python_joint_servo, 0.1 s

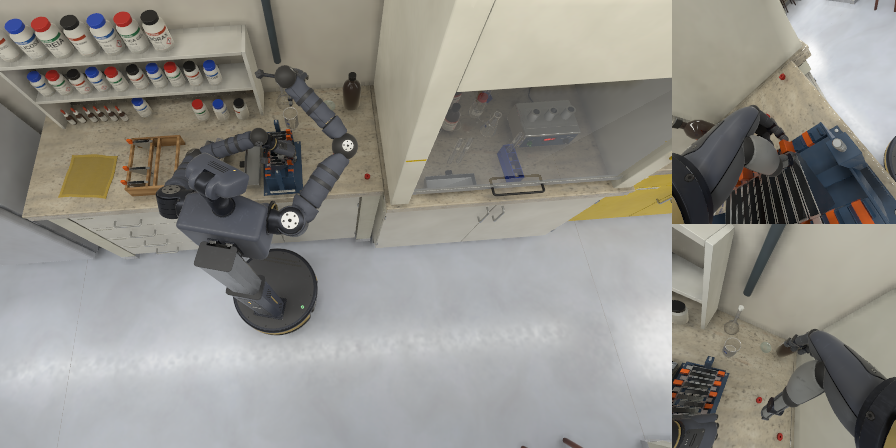R joints 106 28 -70 85 -109 98 -128, 599 -119 478, 0 0 -100, 100 0 0, 96, tips 15 -12 123, 21 106 124, 4 106 125, -13 107 122, -28 104 102. L joints 56 14 -63 101 60 -75 -2, 456 -91 158, 1 2 -100, -25 97 1, 7, tips 15 -32 124, 15 -63 125, 7 -45 65, -10 -43 57, -22 -41 52. Torso joints 839. Base. Camera -382 -475 1690, 35 7 -93, 18 -98 -1
right.servo_j([1.858, 0.495, -1.213, 1.488, -1.902, 1.716, -2.230])
right.gripper.move(0.096)
right.move_thumb(0.015, -0.012, 0.123)
right.move_index(0.021, 0.106, 0.124)
right.move_middle(0.004, 0.106, 0.125)
right.move_ring(-0.013, 0.107, 0.122)
right.move_little(-0.028, 0.104, 0.102)
left.servo_j([0.977, 0.246, -1.105, 1.771, 1.042, -1.301, -0.036])
left.gripper.move(0.007)
left.move_thumb(0.015, -0.032, 0.124)
left.move_index(0.015, -0.063, 0.125)
left.move_middle(0.007, -0.045, 0.065)
left.move_ring(-0.010, -0.043, 0.057)
left.move_little(-0.022, -0.041, 0.052)
torso.move(0.839)
base.move(0.000, 0.000, 0.000)

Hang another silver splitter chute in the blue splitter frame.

left.servo_j([0.977, 0.246, -1.105, 1.771, 1.041, -1.302, -0.035])
left.gripper.move(0.000)
left.move_thumb(0.014, -0.037, 0.123)
left.move_index(0.016, -0.057, 0.124)
left.move_ring(-0.011, -0.042, 0.058)
left.move_little(-0.021, -0.041, 0.053)
